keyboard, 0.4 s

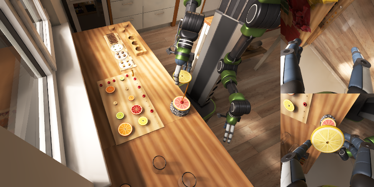R 199 533 521, 14 98 -10, 58 -1 81, 81, tips 0 -50 145, 12 48 146, -12 49 146. L 538 923 398, -8 89 -45, 39 45 80, 126, tips 0 75 145, 12 -74 147, -12 -74 147. Base. Camera 1640, 0 79 61, 100 0 0

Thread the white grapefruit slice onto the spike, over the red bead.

R> d21 s9 x15
